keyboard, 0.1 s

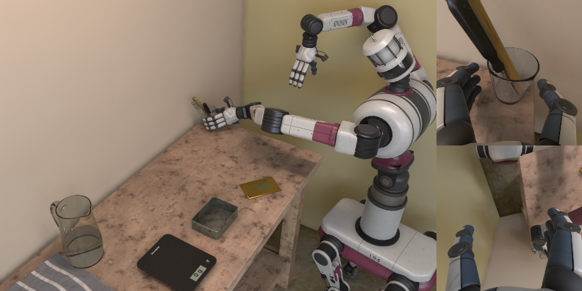R 375 841 1698, 0 100 0, -67 0 -74, 126, tips 0 -75 145, 23 74 147, 0 74 147, -23 74 147. L -38 1099 1789, -88 35 32, 34 0 94, 104, tips 0 61 145, 23 -60 147, 0 -60 147, -23 -60 147. Camera 1144, 0 58 82, 100 0 0

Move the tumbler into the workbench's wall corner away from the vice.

L> d17 r3 s6 z2
